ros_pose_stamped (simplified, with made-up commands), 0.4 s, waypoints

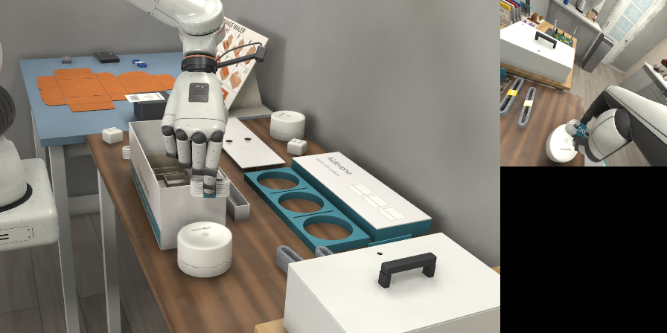R 447 -276 190, 5 7 -100, -37 -92 -9, 13, tips 21 43 176, 21 90 178, 10 63 89, -14 60 80, -31 59 72. Base. Camera 119 -1203 655, 37 84 -41, 92 -38 5
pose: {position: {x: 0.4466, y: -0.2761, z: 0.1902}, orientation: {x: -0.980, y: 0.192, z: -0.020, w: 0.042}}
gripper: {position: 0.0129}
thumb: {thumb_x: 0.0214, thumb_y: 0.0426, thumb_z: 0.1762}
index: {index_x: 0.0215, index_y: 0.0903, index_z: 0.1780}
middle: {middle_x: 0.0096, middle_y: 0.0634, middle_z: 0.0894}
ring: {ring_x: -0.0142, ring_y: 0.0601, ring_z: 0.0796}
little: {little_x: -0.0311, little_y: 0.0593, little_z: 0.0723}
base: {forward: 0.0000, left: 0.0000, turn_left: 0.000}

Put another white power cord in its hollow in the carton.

pose: {position: {x: 0.4602, y: -0.1258, z: 0.1951}, orientation: {x: -0.993, y: 0.110, z: -0.026, w: 0.015}}
gripper: {position: 0.0000}
thumb: {thumb_x: 0.0223, thumb_y: 0.0538, thumb_z: 0.1735}
index: {index_x: 0.0236, index_y: 0.0793, index_z: 0.1751}
middle: {middle_x: 0.0095, middle_y: 0.0630, middle_z: 0.0896}
ring: {ring_x: -0.0144, ring_y: 0.0597, ring_z: 0.0795}
little: {little_x: -0.0302, little_y: 0.0588, little_z: 0.0727}
base: {forward: -0.0001, left: 0.0000, turn_left: 0.000}
